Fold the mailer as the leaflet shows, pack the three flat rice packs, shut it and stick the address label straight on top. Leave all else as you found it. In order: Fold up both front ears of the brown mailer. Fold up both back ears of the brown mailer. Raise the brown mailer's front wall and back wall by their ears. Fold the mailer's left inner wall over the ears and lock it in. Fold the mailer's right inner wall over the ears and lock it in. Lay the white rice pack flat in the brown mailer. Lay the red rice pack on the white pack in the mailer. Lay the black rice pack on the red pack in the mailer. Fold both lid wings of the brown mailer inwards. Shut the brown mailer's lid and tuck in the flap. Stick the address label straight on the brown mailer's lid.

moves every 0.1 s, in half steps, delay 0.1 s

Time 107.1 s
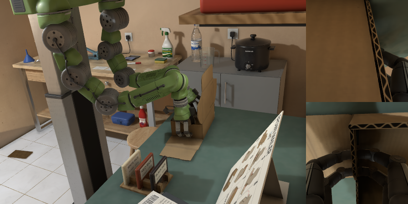C524 R526665526513599494542500591000t518492629i518506629m482507630r482492630e444620535 L551664571556581482538495592005t519511629i518491629m482491630r482511630e454625625

hold
hold
L500554503496500492500
L500562503498500490500
L500562503
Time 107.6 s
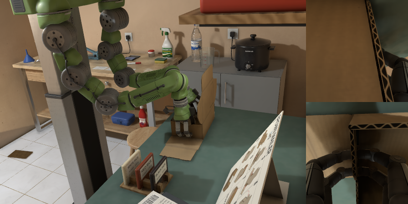C524 R526665526513599494542500591000t518492629i518506629m482507630r482492630e444620535 L552664571556581482538495592005t519511629i518491629m482491629r482512630e454625624

R507504498500500500500 L506504499499500502500
L506504499
hold
Rm500481486
hold
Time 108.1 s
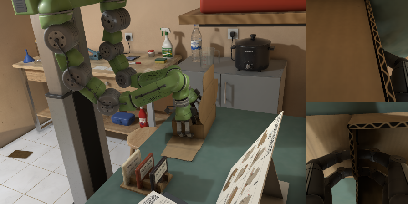C524 R528665525513599494542500591000t518492629i518506629m482507630r482492630e444621535 L553664571554582483538494592005t519511629i518491629m482491629r482511629e455625624

hold
Rt500507495i500489493m500487492r500513492
Rt500501499i500498499m500497499r500503499
R497504503t500499500i500501500m500501500r500499500
Rt500498500
Rt500498500i500502500m500502500r500498500
Rt500497500i500503500m500503500r500497500
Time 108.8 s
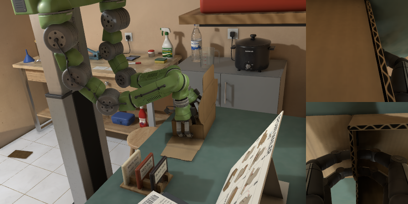C524 R527666525513599494542500591001t518490630i518507630m482508630r482491630e444621535 L553664571555582482538495592005t519511629i518491629m482491630r482511630e455625624

Rt500492500i500510500m500510500r500492500
R499498502500500500500t500490501i500512500m500512500r500489500
Rt500493501i500510501r500491500
hold
hold
